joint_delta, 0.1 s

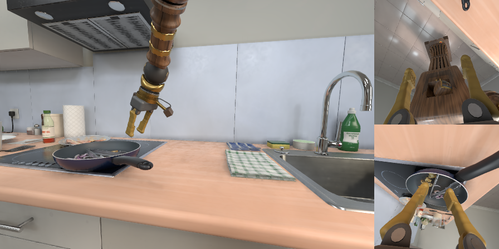R joints 130 -7 -22 75 52 -39 116, 662 -273 1031, 47 12 -87, -39 92 -9, 36. L joints 154 -2 61 77 -23 -88 59, 360 -48 1243, 0 1 -100, 0 -100 -1, 100. Torso joints 389. Camera 157 -61 1098, 74 -66 -9, -67 -75 1

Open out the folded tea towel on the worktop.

R546518458579435439388500
